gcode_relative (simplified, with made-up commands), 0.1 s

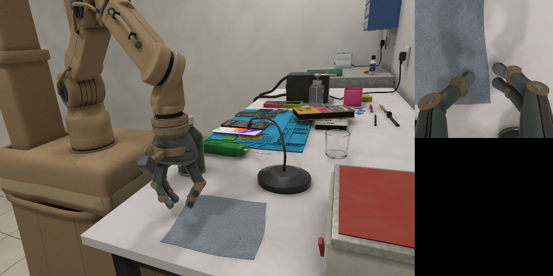R 388 -123 32, 1 0 -100, -100 -8 -1, 18, tips 0 -17 122, 10 16 124, -10 16 123. Camera 626 -484 286, -42 85 -32, 91 42 -8

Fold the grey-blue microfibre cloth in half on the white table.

G91 G1 X-0.9 Y-0.1 Z-0.7 A0.0 B0.0 C0.0 S17.9
